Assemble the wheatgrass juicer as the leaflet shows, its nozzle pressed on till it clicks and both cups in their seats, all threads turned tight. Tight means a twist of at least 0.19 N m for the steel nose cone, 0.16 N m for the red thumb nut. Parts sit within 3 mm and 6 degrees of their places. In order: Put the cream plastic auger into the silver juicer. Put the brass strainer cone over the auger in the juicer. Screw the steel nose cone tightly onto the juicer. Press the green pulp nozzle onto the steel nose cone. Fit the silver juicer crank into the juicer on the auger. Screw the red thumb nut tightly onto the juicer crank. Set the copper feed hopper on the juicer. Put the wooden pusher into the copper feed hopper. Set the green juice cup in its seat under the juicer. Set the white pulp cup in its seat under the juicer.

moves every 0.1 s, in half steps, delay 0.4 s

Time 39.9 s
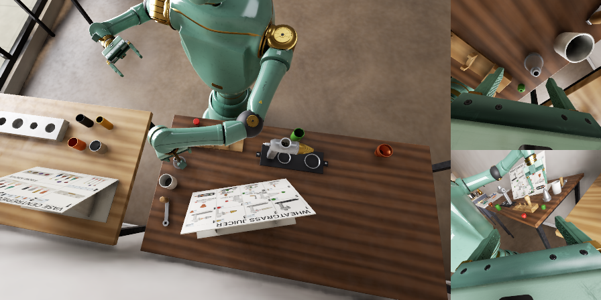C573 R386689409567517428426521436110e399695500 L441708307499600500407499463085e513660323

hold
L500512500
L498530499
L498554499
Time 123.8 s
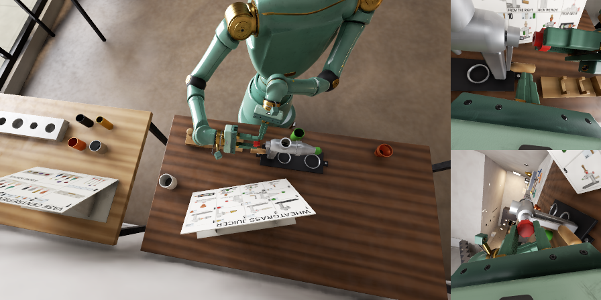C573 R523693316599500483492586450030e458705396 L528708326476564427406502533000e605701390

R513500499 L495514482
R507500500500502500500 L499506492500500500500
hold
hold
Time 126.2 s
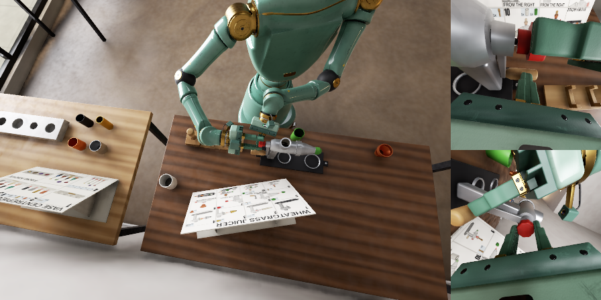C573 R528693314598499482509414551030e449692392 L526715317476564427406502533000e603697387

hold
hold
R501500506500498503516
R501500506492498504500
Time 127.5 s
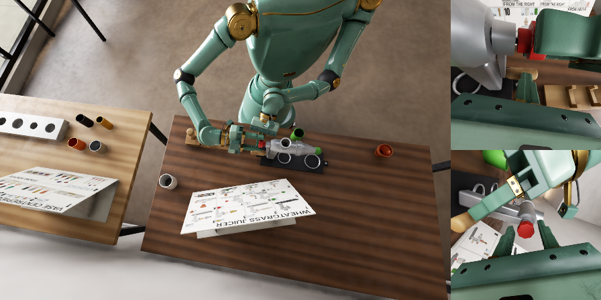C573 R528693315598501482511421560046e448691392 L526716317476564427406502533000e603697387

R500498500387500519500
R502500501388500517500
R502500501387498519500e519524504
R500498500387498519500
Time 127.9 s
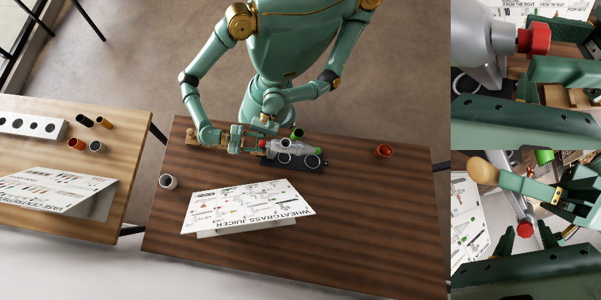C573 R528693315598500483517503598046e453698393 L526715317476564427406502533000e603697387

R500498500387498519500
R500500500387498519500
R502500501388498517500
R500498500388500517500
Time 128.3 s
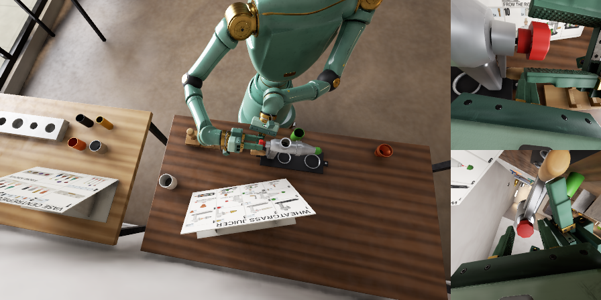C573 R528693315599500483511576564046e456702394 L526716317476564427406502533000e603697387

R500498503387500519500
R500498503387498519500e516514501
R500500500387498519500
R500500500388498517500
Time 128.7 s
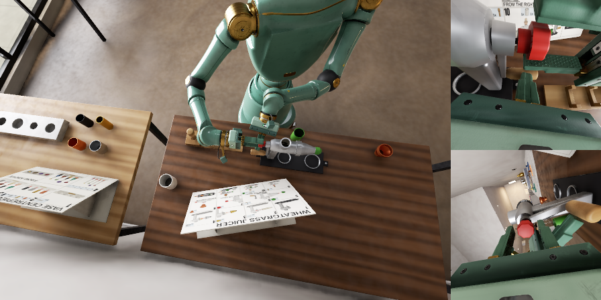C573 R528693315599501483499600498046e458704394 L526715317476564427406502533000e603697387

R500500500387498519500
R502498501387498519500
R502498501387498519500
R500500500387498519500e513512499
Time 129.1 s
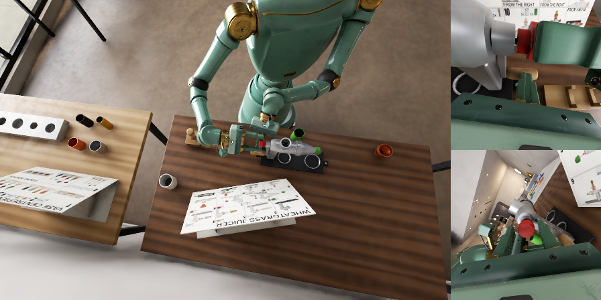C573 R528693315598501483485557419046e461707394 L526715317476564427406502533000e603697387

R500500500387498519500
R500498500388498517500
R502498501395498517500
R500500503433498512500
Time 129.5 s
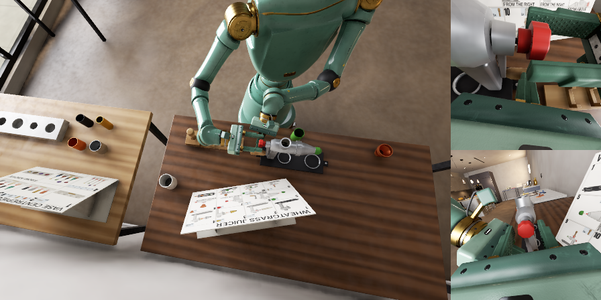C573 R528693315598501483483488402046e462708394 L526716317476564427406502533000e603697387

R499500502475500504500
hold
R502498501500500500460
R502498501500500500460
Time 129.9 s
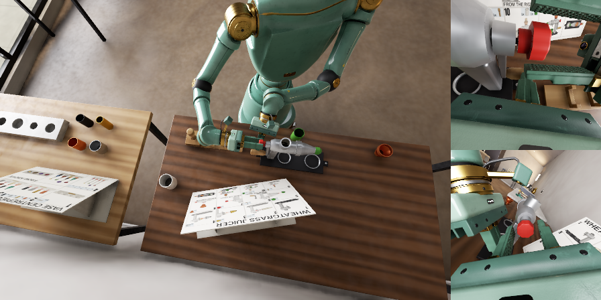C573 R528693315598501482490420441046e464710394 L526716317476564427406502533000e603697387

R502498501500500500469
hold
hold
hold
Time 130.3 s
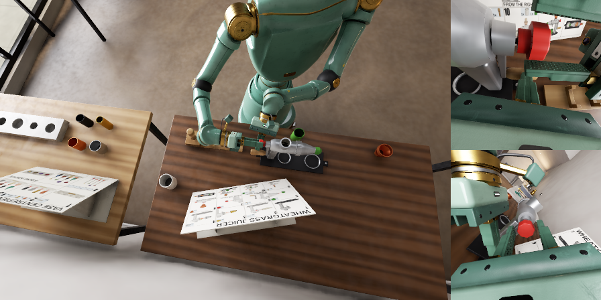C573 R528693315598501482492413451031e464710394 L526716317476564427406502533000e603697387

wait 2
R502498501545500492500
R502500501588500486500e500498500
R502498501607502482500
R502498501607502482500
R500498500609502481500
R500498500607502482500
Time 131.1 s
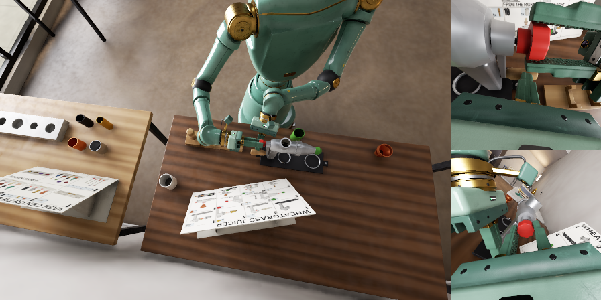C573 R528693315598502483488433427030e464709394 L525715317476564427406502533000e603697387

R500498500609504483500
R500498500609504483500
R500498500609504483500e495498504
R500500500609504483500
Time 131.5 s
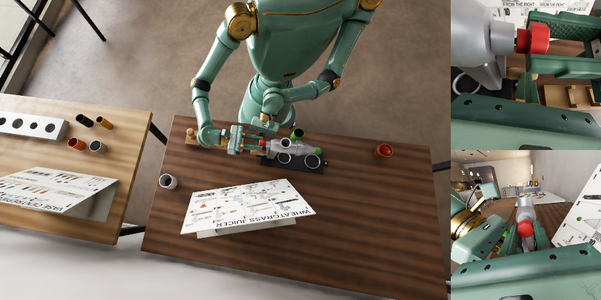C573 R528693315599501484484506402030e462708394 L526715317476564427406502533000e603697387

R500500500609504483500
R500500500608504485500
R500500500608504485500
R500500500608502485500
